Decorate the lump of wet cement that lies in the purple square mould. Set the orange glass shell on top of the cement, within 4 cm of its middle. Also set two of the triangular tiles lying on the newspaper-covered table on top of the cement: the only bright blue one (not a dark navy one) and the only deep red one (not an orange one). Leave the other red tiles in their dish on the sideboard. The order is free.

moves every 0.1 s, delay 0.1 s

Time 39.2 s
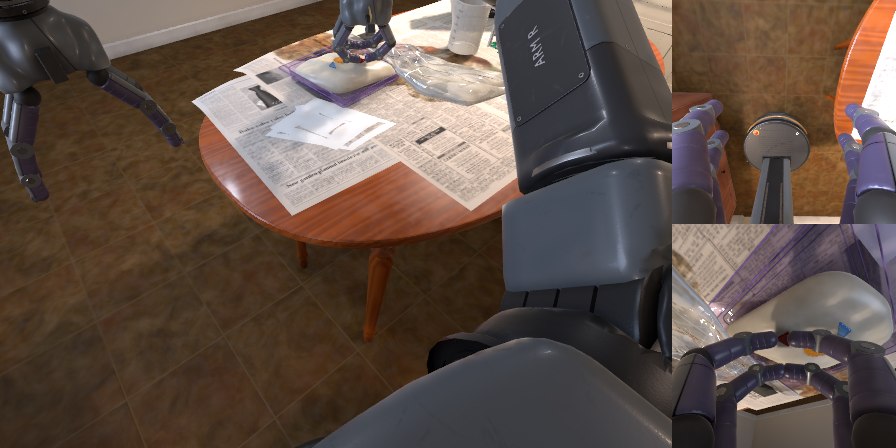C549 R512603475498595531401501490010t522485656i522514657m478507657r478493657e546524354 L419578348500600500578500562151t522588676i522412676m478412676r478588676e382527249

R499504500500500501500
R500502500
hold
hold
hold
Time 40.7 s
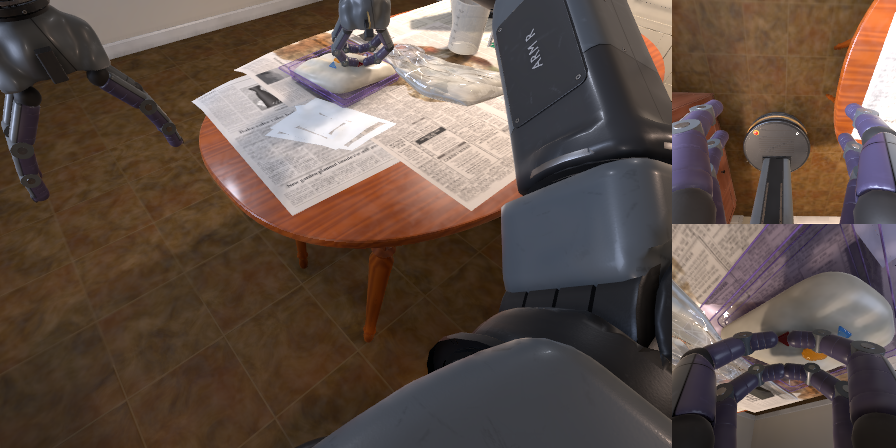C549 R512605475497595531401500490010t522485656i522513657m478507657r478493657e546525354 L419578348500600500578500562151t522588676i522412676m478412676r478588676e382527249

Rt500498500i500502500m500502500r500498500
Rt500496499i500504500m500503499r500497499
Rt500494500i500507500m500509499r500491499
Rt500494500i500507500m500513499r500487499
Rt500497500r500489500
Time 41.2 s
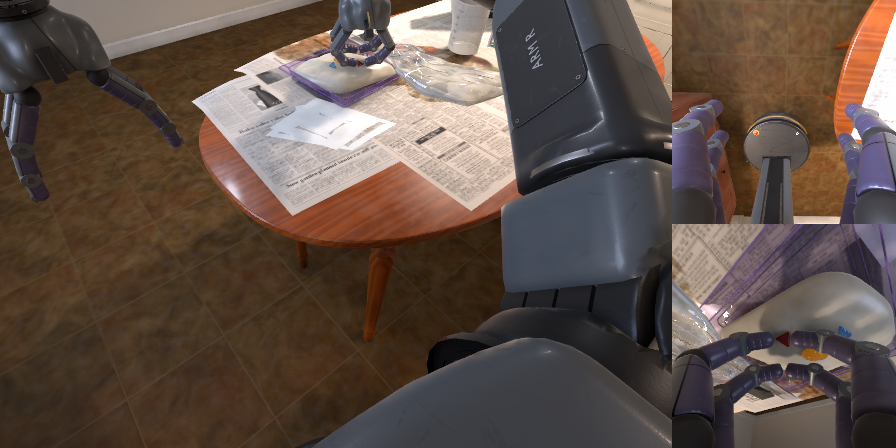C549 R512605475497595531401500490019t522480656i522518656m478513656r478487656e546525354 L419578348500600500578500562151t522588676i522412676m478412676r478588676e382527249

Rr500494500
hold
Rt500501500
R500495499
R500489499t500499500i500502500m500502500r500498500
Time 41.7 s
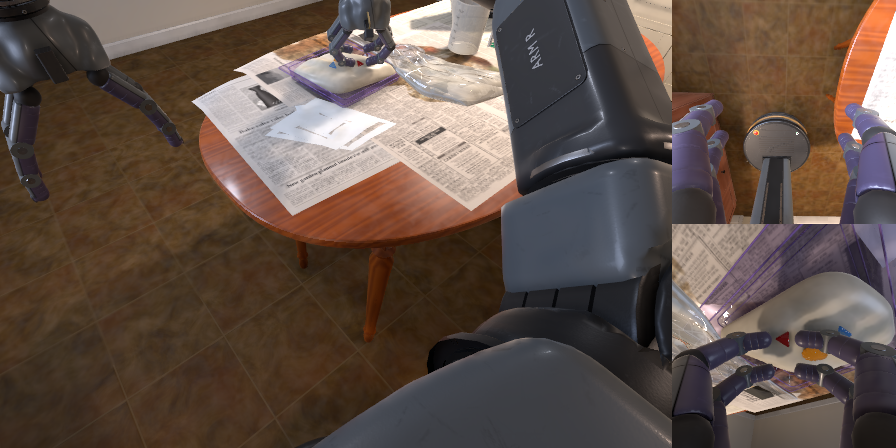C549 R512605475497595531401500490025t522478656i522522656m478522656r478479656e546525354 L419578348500600500578500562151t522588676i522412676m478412676r478588676e382527249

R500481497t500490500i500510500m500510500r500489500
R501474494t500489500i500511500m500511500
R502467488
R503462482
R503464479i500501499e517473485
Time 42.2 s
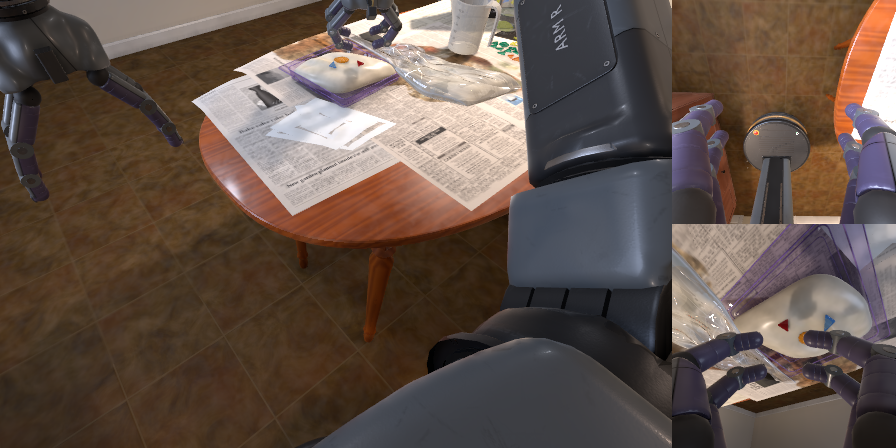C549 R513591471497595531401500490045t522468656i522532657m478532656r478468656e549517351 L419578348500600500578500562151t522588676i522412676m478412676r478588676e382527249

R503471478e521481487
R503479482e518487490
R502486487e511491492
R501492492
hold
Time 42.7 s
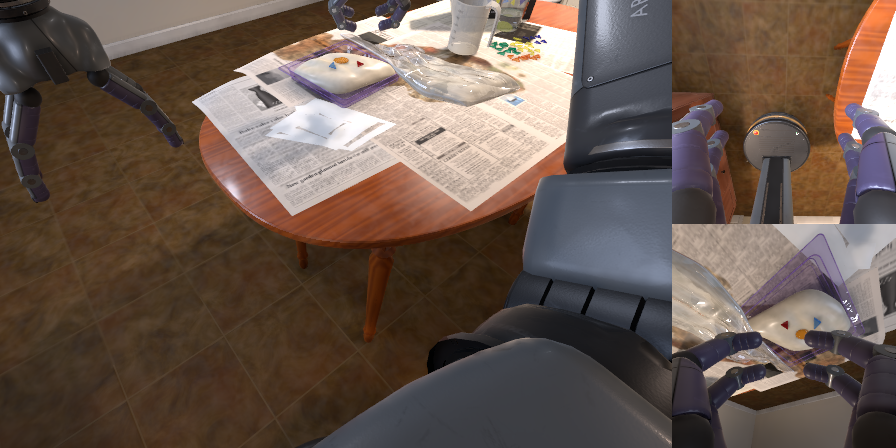C549 R514579461497595531401500490046t522467656i522532656m478533656r478468656e558507344 L419578348500600500578500562151t522588676i522412676m478412676r478588676e382527250

hold
hold
hold
hold
hold
hold
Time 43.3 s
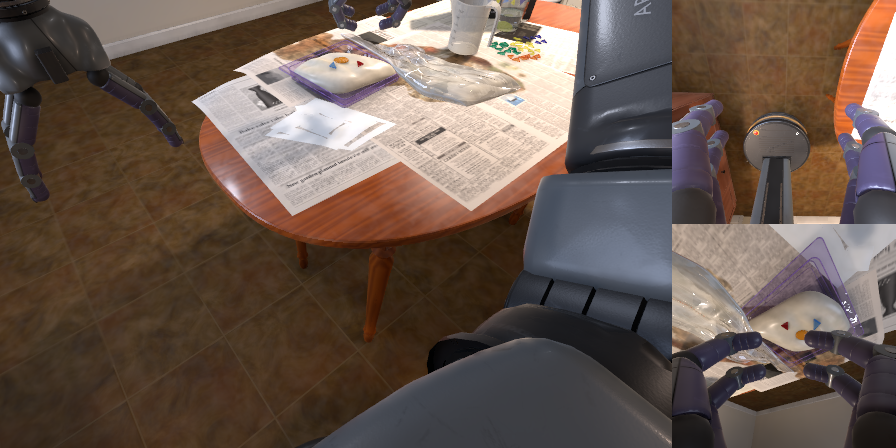C549 R514578461497595531401500490046t522467656i522532656m478533656r478468656e559506343 L419578348500600500578500562151t522588676i522412676m478412676r478588676e382527249

hold
hold
hold
hold
hold
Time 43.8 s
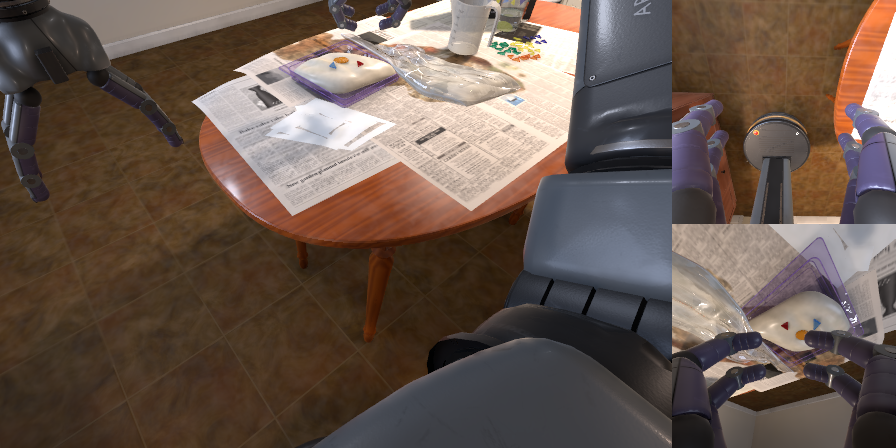C549 R514578461497595531401500490046t522467656i522532656m478533656r478468656e559506343 L419578348500600500578500562151t522588676i522412676m478412676r478588676e382527249

hold
hold
hold
hold
hold
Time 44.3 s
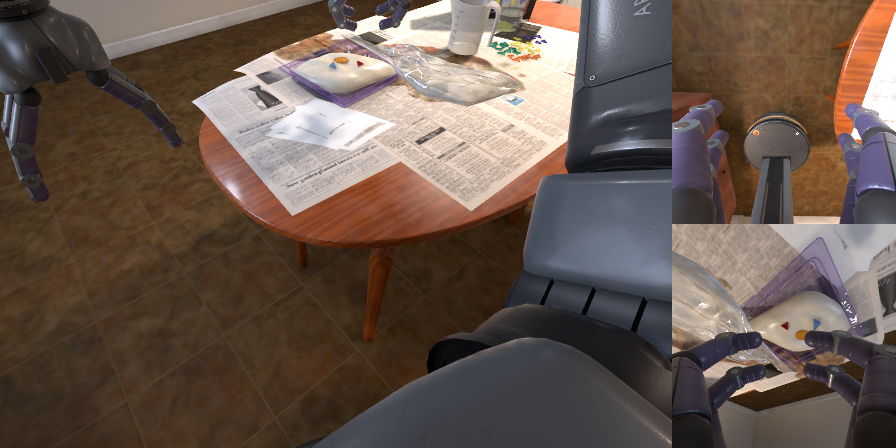C549 R514578461497595531401500490046t522467656i522532656m478533656r478468656e559506343 L419578348500600500578500562151t522588676i522412676m478412676r478588676e382527249

hold
hold
hold
hold
hold
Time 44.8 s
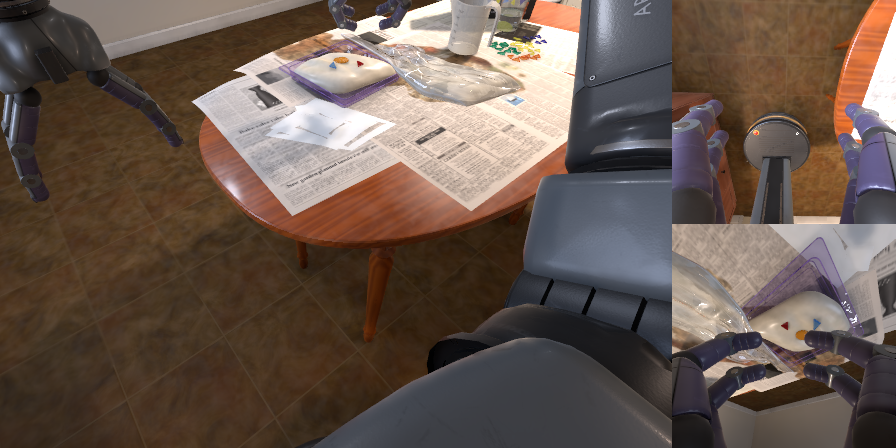C549 R514578461497595531401500490046t522467656i522532656m478533656r478468656e559506343 L419578348500600500578500562151t522588676i522412676m478412676r478588676e382527249

done
